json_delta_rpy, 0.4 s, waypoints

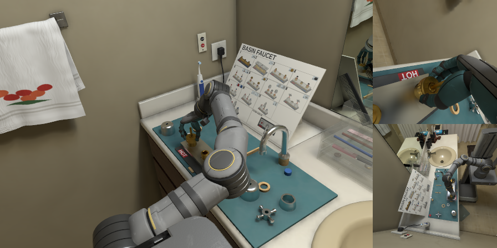R 402 -345 73, 0 0 -100, 85 52 0, 33, tips 14 17 105, 20 61 105, 4 63 105. Base. Camera -302 -14 630, 77 -35 -54, -47 -87 -11

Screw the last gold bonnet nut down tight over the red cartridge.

{"arm": {"position": {"x": 0.3, "y": -0.5, "z": -0.1}, "rotation": {"roll": 0.3, "pitch": -0.1, "yaw": -27.4}, "grip": 0.22, "thumb": {"thumb_x": 2.9, "thumb_y": 37.9, "thumb_z": -16.1}, "index": {"index_x": -2.9, "index_y": -20.6, "index_z": -6.0}, "middle": {"middle_x": -0.1, "middle_y": -19.5, "middle_z": -7.0}}, "base": {"forward": -0.1, "left": -0.1, "turn_left": 0.0}}
